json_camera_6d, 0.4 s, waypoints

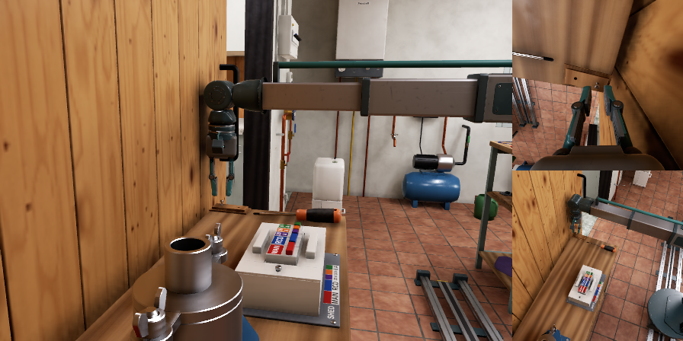R -85 46 1010, -2 98 20, -100 -1 -3, 21. Camera 309, 2 -98 -21
{"arm": {"position": [-0.085, 0.046, 1.010], "rotation": [0.031, 0.205, -0.978, -0.999, -0.010, -0.034], "gripper": 0.021}}

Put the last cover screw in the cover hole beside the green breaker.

{"arm": {"position": [-0.085, 0.064, 1.013], "rotation": [0.031, 0.214, -0.976, -0.999, -0.013, -0.034], "gripper": 0.021}}
